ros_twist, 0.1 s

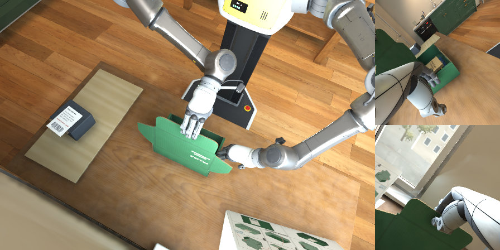R 681 38 285, 47 0 -88, 88 1 47, 0, tips 17 41 133, 23 54 134, 7 54 135, -11 56 131. L 614 197 84, 5 0 -100, 0 100 0, 55, tips 13 -16 134, 25 -87 136, 6 -86 135, -11 -87 131. Base. Camera 1013 119 989, -44 -14 -88, -45 89 9

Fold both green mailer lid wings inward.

right_twist: {linear: {x: -0.040, y: 0.003, z: -0.027}, angular: {x: 0.02, y: -0.71, z: 0.04}}
right_gripper: {position: 0.000}
right_thumb: {thumb_x: 0.000, thumb_y: 0.000, thumb_z: 0.000}
right_index: {index_x: 0.000, index_y: 0.000, index_z: 0.000}
right_middle: {middle_x: 0.000, middle_y: 0.000, middle_z: 0.000}
right_ring: {ring_x: 0.000, ring_y: 0.000, ring_z: 0.000}
left_twist: {linear: {x: 0.000, y: 0.000, z: 0.000}, angular: {x: 0.00, y: 0.00, z: 0.00}}
left_gripper: {position: 0.055}
left_thumb: {thumb_x: 0.000, thumb_y: 0.000, thumb_z: 0.000}
left_index: {index_x: 0.000, index_y: 0.000, index_z: 0.000}
left_middle: {middle_x: 0.000, middle_y: 0.000, middle_z: 0.000}
left_ring: {ring_x: 0.000, ring_y: 0.000, ring_z: 0.000}
cmd_vel: {linear: {x: 0.000, y: 0.000}, angular: {z: 0.00}}
